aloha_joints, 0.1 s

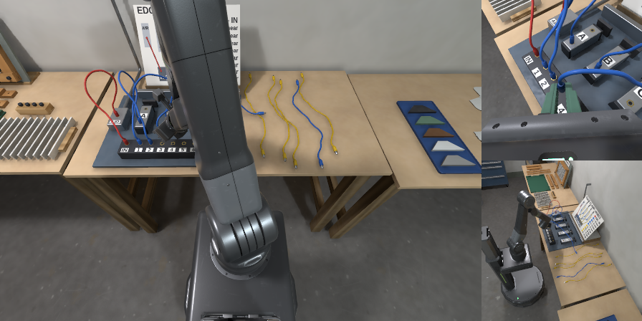R joints -25 30 111 91 24 -117, 417 267 952, 35 62 -70, 86 -50 -1, 12. Torso joints 483. Base. Head 0 55. Camera -97 1 1514, 57 0 -82, 0 -100 0
[-0.429, 0.519, 1.944, 1.590, 0.426, -2.049, 0.11, 0.483, 0.000, 0.000, 0.000, -0.001, 0.960]

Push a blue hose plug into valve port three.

[-0.411, 0.623, 1.935, 1.813, 0.463, -2.315, 0.00, 0.483, 0.000, 0.000, 0.000, -0.001, 0.960]
